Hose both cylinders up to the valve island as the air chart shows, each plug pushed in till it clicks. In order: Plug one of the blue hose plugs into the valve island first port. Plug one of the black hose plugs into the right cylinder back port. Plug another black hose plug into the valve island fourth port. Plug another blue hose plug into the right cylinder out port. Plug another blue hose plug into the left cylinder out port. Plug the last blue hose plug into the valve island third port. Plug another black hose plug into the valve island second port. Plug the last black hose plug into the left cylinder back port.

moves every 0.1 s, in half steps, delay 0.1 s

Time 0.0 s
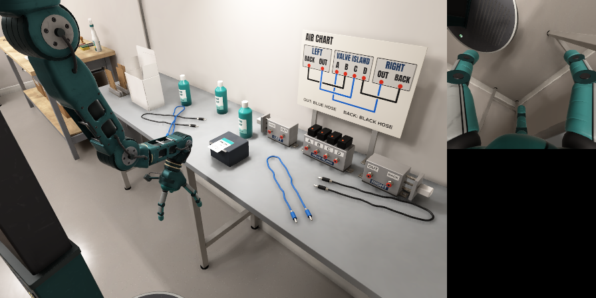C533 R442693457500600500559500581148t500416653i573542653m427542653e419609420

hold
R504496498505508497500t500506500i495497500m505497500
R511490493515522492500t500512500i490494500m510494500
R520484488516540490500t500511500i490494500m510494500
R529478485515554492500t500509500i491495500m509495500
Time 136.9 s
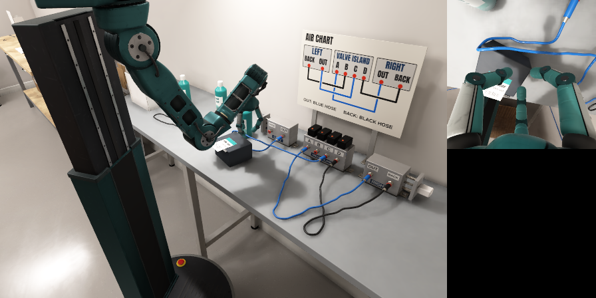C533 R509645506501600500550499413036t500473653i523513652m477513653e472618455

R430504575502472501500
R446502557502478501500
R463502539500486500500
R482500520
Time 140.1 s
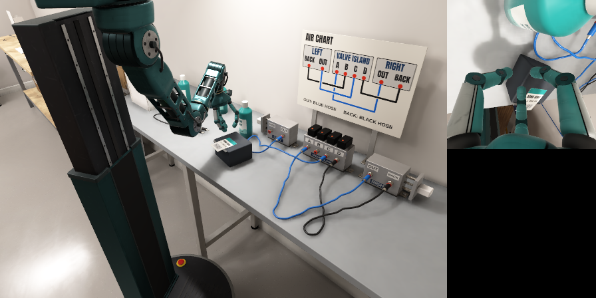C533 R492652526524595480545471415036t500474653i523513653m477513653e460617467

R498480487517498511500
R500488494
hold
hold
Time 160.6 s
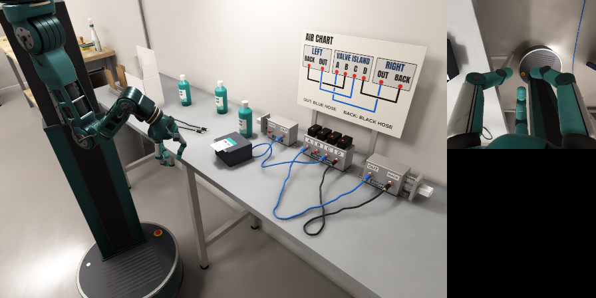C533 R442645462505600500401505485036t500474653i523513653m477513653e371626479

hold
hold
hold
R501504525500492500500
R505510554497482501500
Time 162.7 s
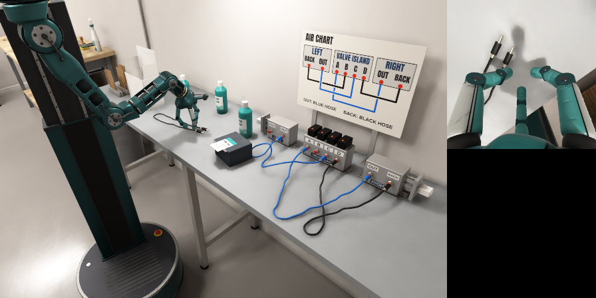C533 R451662554510599493446500416036t500474653i523513653m477513653e384621502

R504504529501496498500
hold
hold
hold
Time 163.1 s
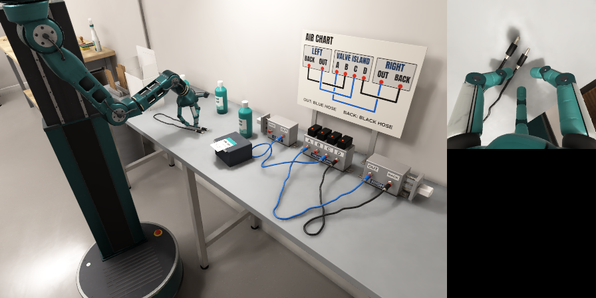C533 R452663559512599493449500414036t500474653i523513653m477513653e387619506

R506522492502502501500
R513542486500506500500
R511550485
R509542491500502500500t500503500i497498500m503498500
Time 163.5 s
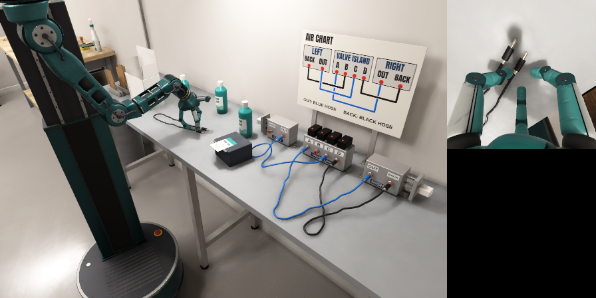C533 R454670557511599493446500416036t500474653i523513653m477513653e387619505

R504530495t500505500i495497500m505497500
R503516499t500505500
R500510500t500499500i495497500m504498500
R502508501i495497500m503498501
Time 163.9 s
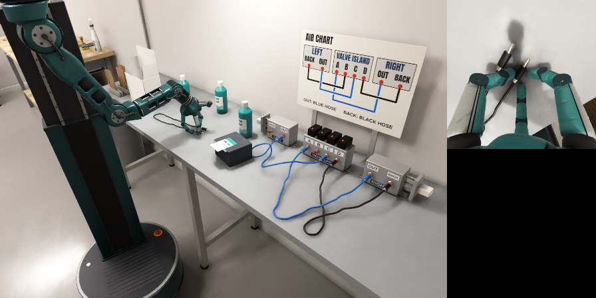C533 R454673557511599494446500416026t500479653i519511653m482510652e387619505

Ri495497500m503498501
Ri495497500m503499501
R502508501i495497500m502499501
R502508501i495497499m502499501
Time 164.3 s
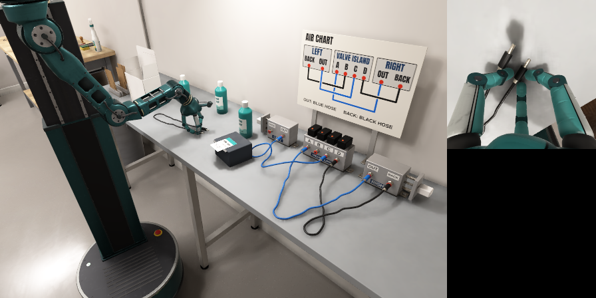C533 R455674557511599494446501416018t500476652i512507653m488507651e387619505

Ri494497499m502499501
Ri495497499m502499501
R502508501i496497500m502499501
Ri499500500m502499501
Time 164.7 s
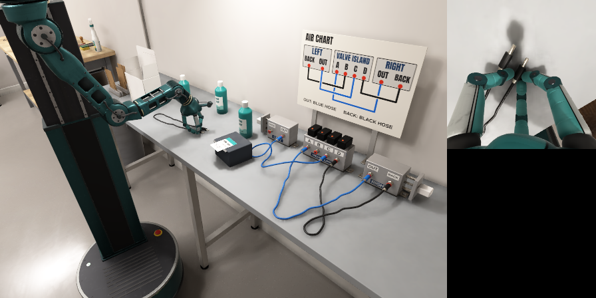C533 R455674557511599494446501416012t500477652i508504653m491505651e387619505

Rm502499502
Rm502499501
Rm503498501
Rt500506498i491495495m506497496
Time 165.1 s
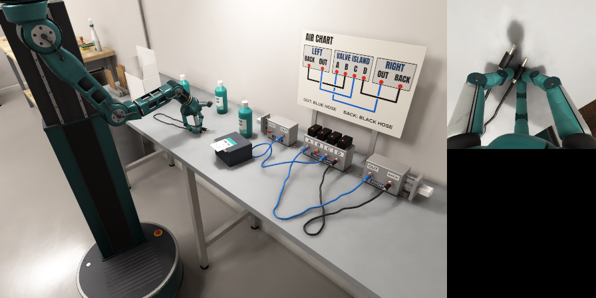C533 R455674557511599494446501416010t500476652i508505653m494504652e387619505

Rt500519491i476486482m520488484
Rt500530483i465480467m531482470
Rt500530482i463479463m534480465
hold
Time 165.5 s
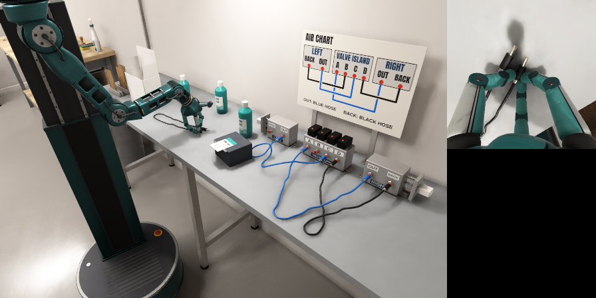C533 R455674558511599494446501416005t500481650i506503651m495503650e387619505

R499500497m533481466
R501480498
R504456500
R512434503t500523487i469482472m529483474
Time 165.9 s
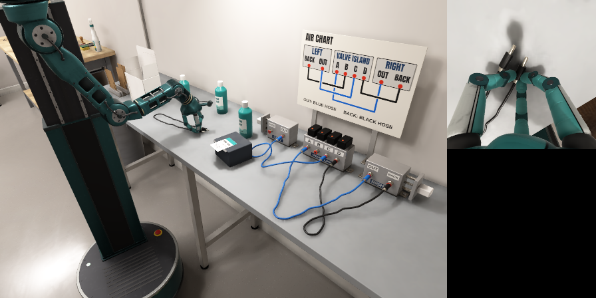C533 R455670557511599493446500416004t500481650i505503651m495503650e388619506

R519424507500502500500t500519490i473484477m525486479
R533414514
R543406516
R541400511499498502500
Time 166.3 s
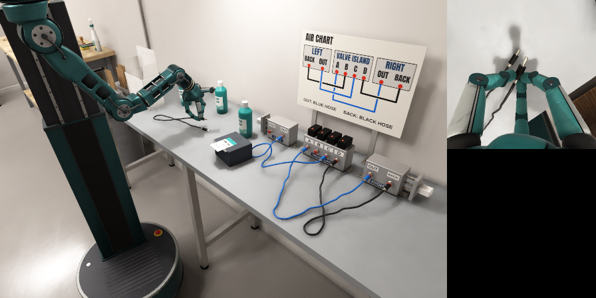C533 R462653560511599493446501416005t500481650i506503651m495503651e395614511

R527400500499490502500
R492410476500472500500
R456424452500456500500
R433444437500448500500t500522488i470483473m528484475
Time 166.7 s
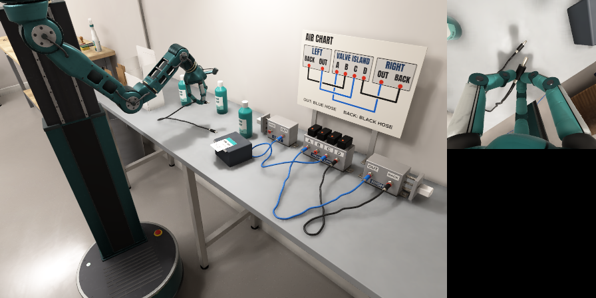C533 R463636557512599495457501410005t500481650i506503651m495503651e401611512

R423458434500446500500t500525485i467481468m531482470
R422468436503448499500t500528483i464479464m533481466
R428472441504454497500
R443478453509468495500
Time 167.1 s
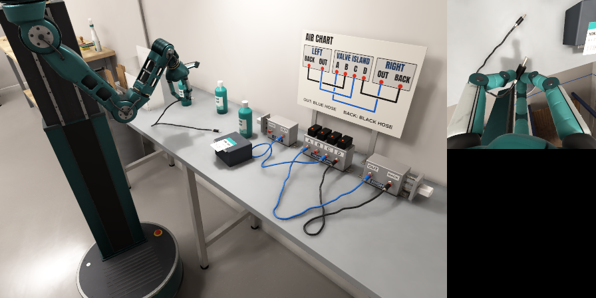C533 R446626543516599503497503400004t500481650i505503651m495503650e395617502

R460486468512482494500
R477494483508492497500
Rt500526485i466481468m531482470
Rt500520489i472484476m526485478
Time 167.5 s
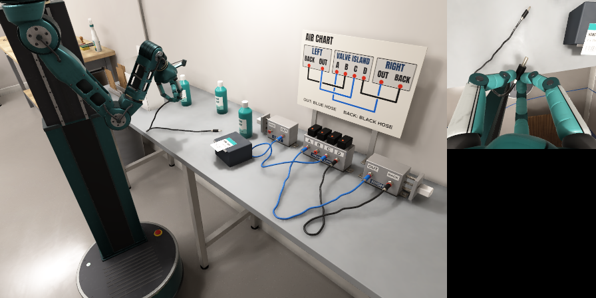C533 R440623538519598510506509401004t500481650i505503651m495503650e392619498

Rt500519490i473484477m525486479
hold
hold
B502500501
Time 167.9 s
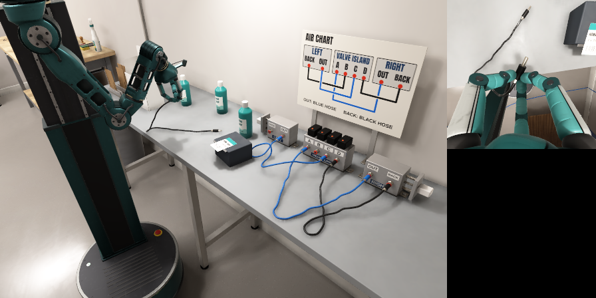C533 R440624539518598509506509401004t500481650i506503651m495503651e392619498

B506500503
B513500507
B521500510
B529500513
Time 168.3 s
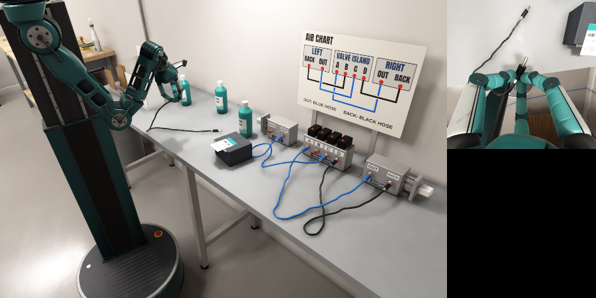C533 R442624537518598510507508401004t500481650i506503651m495503651e394619495

B536500517
R503500495 B543501521
B549501524
B554501525
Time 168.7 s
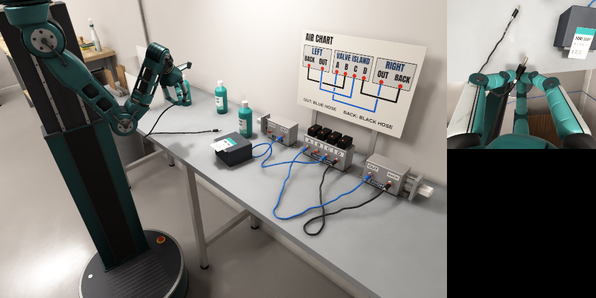C533 R449624527518598511513508401004t500481650i506503651m495503651e404619482

B559501527
R501500498 B563502531
B567502533
B570502533
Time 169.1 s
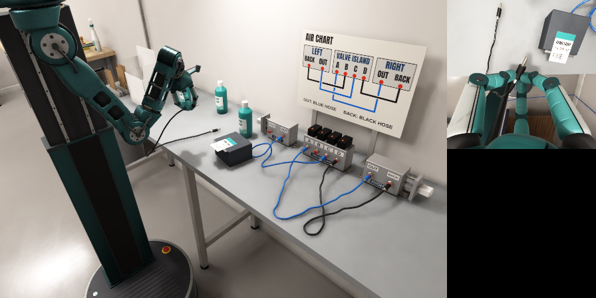C533 R458624515517598512521509403004t500481650i506503651m495503651e414619470

B572502534
B574503536
B575503536
B575503535
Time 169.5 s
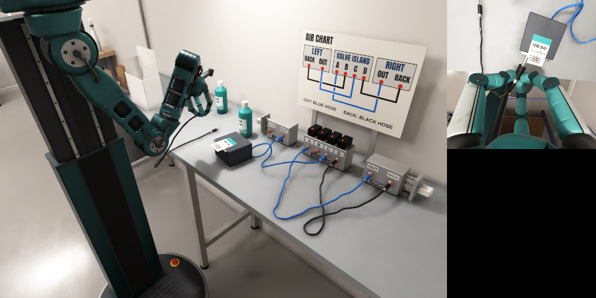C533 R475624498515598514532509406004t500481650i506503651m495503651e439619446

B574502534
B573502534
B571502534
B567502533
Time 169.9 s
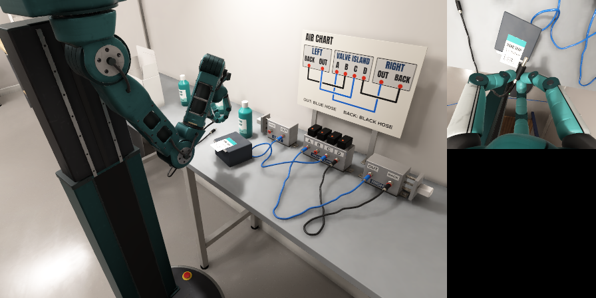C533 R491624485514598516541509409004t500481650i506503651m495503651e460619430

R500500503500498500500 B564502531
B560502529
B555502526
B549501522
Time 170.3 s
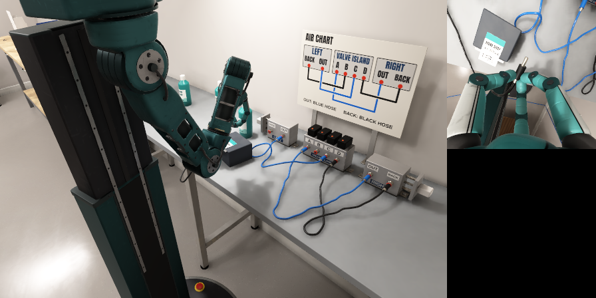C533 R504624477512598517549509413004t500481650i506503651m495503651e475619421

B543501519
B537501517
B530501515
B523501510
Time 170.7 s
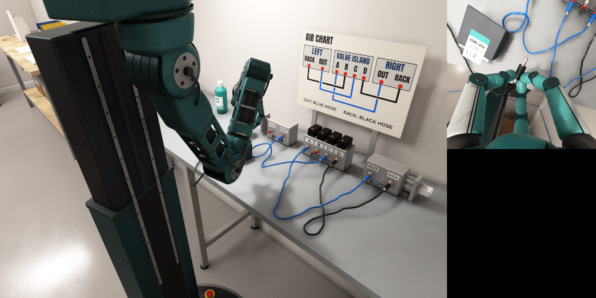C533 R515624471511598518554509416004t500481650i506503651m495503651e492619412

B515501506
B508500503
hold
hold
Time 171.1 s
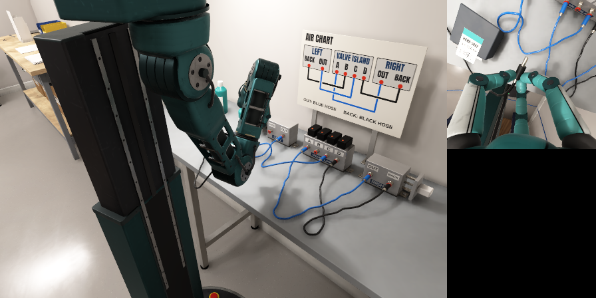C533 R518624469511598518555509417004t500481650i506503651m495503651e496619410

hold
hold
hold
B500500500
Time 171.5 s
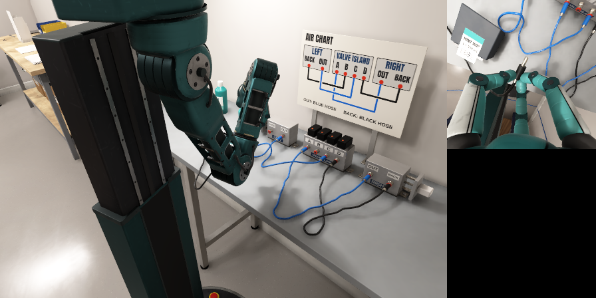C533 R517624469511598518555509417004t500481650i506503651m495503650e496619410

hold
hold
hold
hold
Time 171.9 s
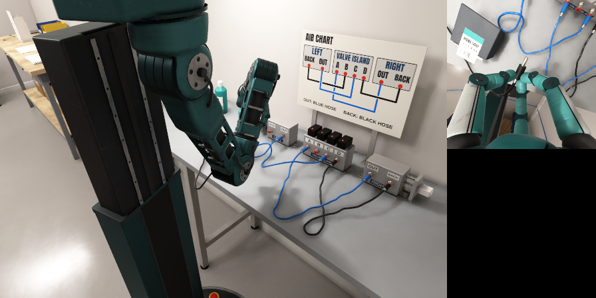C533 R517624469511598518555509417004t500481650i506503651m495503650e496619410

hold
hold
hold
hold
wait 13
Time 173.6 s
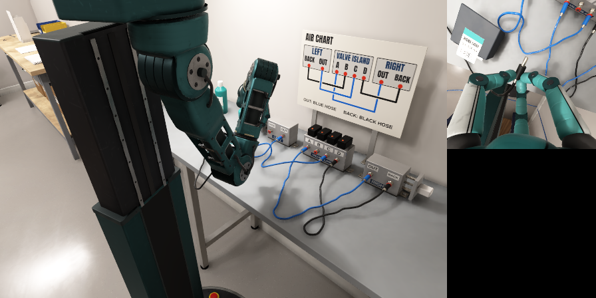C533 R517624469511598518555509417004t500481650i506503652m495503650e496619410

hold
hold
hold
hold
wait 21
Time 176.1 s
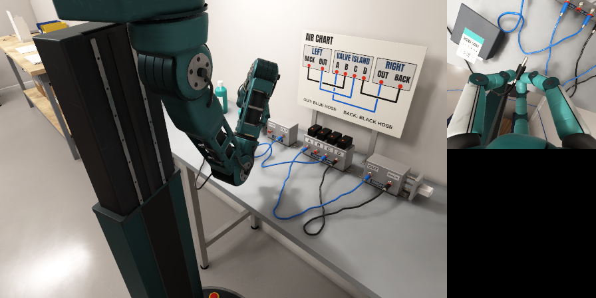C533 R517624469511598518555509417004t500481650i506503652m495503650e496619410

hold
hold
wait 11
R522516500
R547536501497500499500
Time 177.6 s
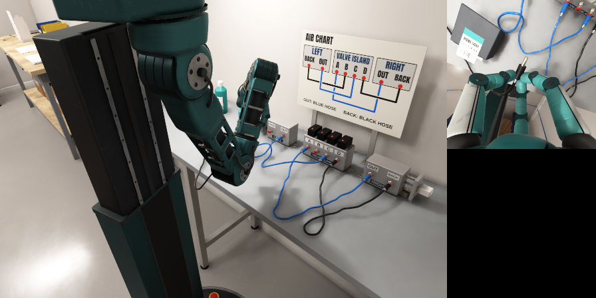C533 R518624469511598518555509417004t500481650i506503652m495503650e496619409

R573554501494498499500
R592566500493496500500t500521489i471483475m526485477
R602574500493496500500t500524487i468482471m529483473
R605576501494494499500t500527484i465480466m532482468
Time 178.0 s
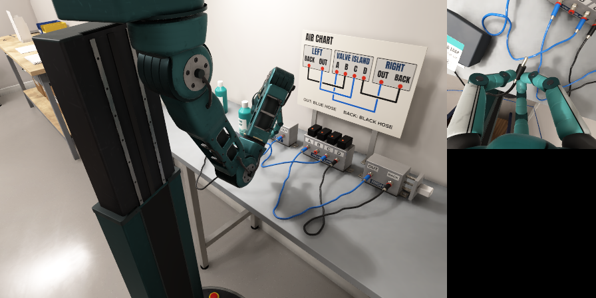C533 R531634469511598514556506418004t500481650i506503652m495503650e500619408

R603576502493492497500t500528483i464479463m533481466
R600574501493492497500
R587568506496494498500
R570560510497494499500
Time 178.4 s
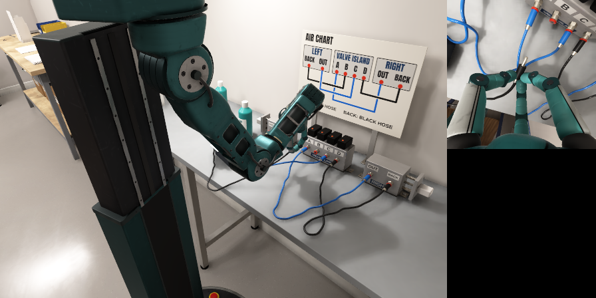C533 R553650470510599510560502420004t500482650i506503651m496503650e509614410

R552552520
R540542526
R530526526501500497500
R522512521
